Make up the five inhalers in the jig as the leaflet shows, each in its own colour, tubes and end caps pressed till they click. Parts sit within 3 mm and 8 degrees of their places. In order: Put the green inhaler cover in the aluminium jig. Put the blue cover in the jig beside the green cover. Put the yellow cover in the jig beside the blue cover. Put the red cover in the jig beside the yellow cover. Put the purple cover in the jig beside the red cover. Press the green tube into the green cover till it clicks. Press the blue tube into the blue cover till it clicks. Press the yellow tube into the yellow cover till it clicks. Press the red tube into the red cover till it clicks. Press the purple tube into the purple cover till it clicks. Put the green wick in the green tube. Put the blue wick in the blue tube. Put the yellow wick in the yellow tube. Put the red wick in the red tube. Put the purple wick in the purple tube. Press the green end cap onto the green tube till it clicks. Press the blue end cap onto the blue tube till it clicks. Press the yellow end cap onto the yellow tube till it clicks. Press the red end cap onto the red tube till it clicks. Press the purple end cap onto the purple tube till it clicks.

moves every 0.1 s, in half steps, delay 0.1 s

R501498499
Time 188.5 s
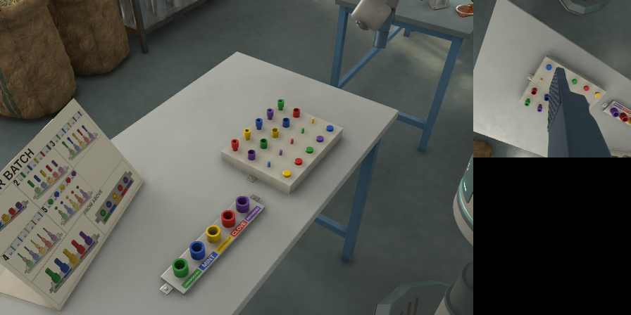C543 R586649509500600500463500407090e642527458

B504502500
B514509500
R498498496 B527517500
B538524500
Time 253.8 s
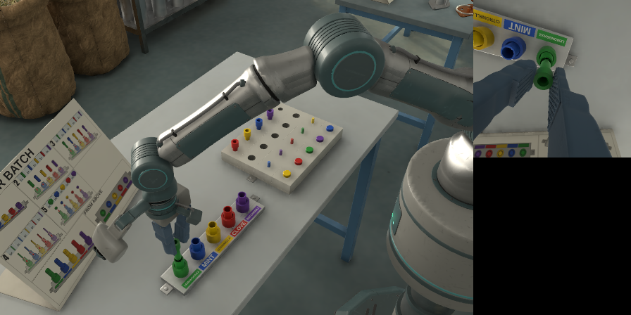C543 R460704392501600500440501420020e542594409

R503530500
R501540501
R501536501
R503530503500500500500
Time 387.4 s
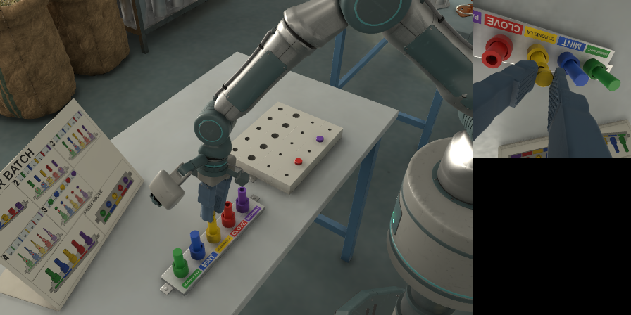C543 R477706416488598484442480421019e553576427

R503516503499500499500
R503518503
R501514501
R501508501
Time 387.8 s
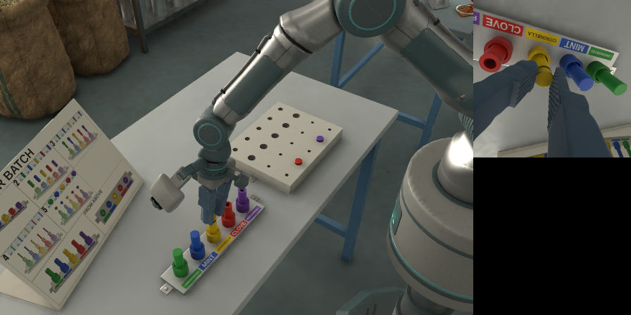C543 R477710416488598483442480421019e551578427

R503508500
R504508501
R504512501
hold
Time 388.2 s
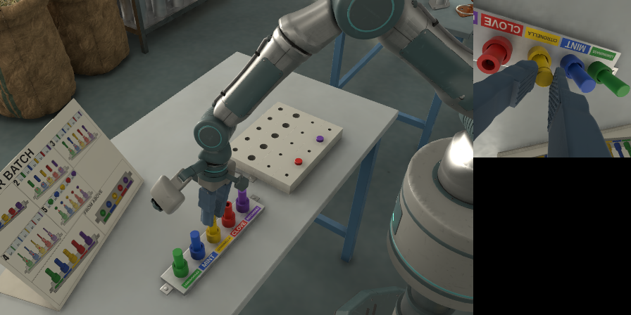C543 R477711416488598483442479421019e551578427

hold
R504500501
R504492501
R503490500
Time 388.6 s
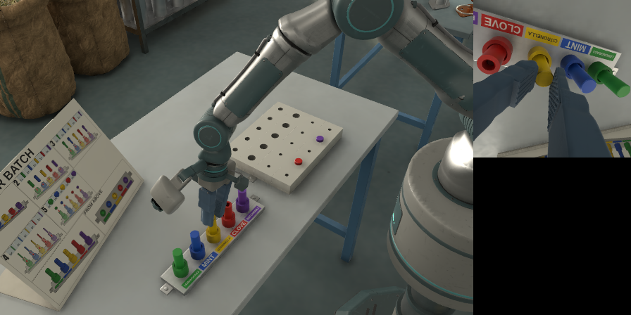C543 R477711416488598483442480421019e551579427

hold
hold
hold
R504500501
R504502501500500500510
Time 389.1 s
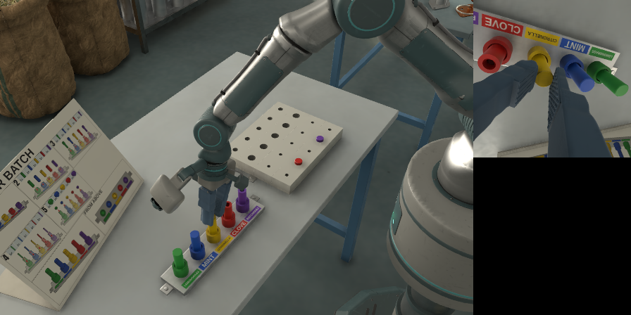C543 R477710416488598483442480421019e551578427

R501502501500502500507
R501498501
hold
hold
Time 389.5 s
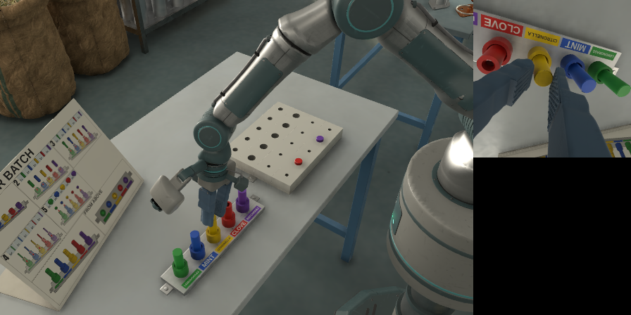C543 R477711416488598483441480422026e551578427

hold
hold
hold
R503478500
R507460504
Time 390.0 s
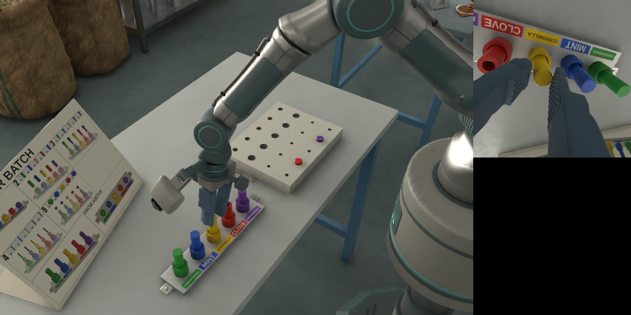C543 R477709416488598483441480422026e552577427

R528454526
R551462551501500499500
R567476569
R574490576
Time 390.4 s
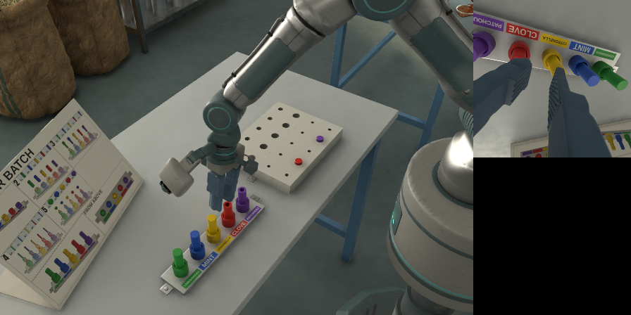C543 R486702425488598484441480421026e560570432

R577500578501500499500
R577500578
R576502577504500498500
R577502578
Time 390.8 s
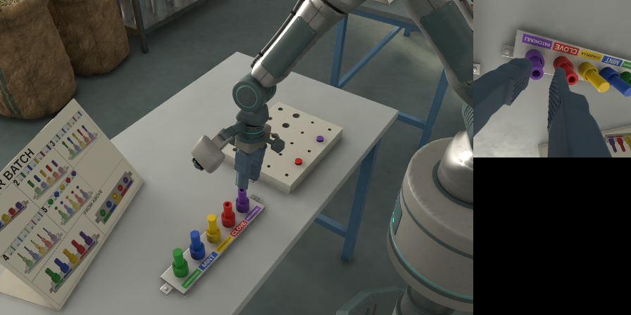C543 R500702440488598484441480421026e566565438

R577502578
R577502578503500497500
R577502578
R576504577
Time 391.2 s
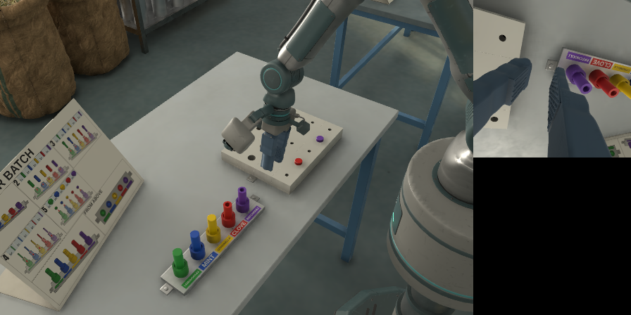C543 R517703458489598486441482421026e575561448

R574512576503500497500
R571522573
R558542558503500497500
R541554541
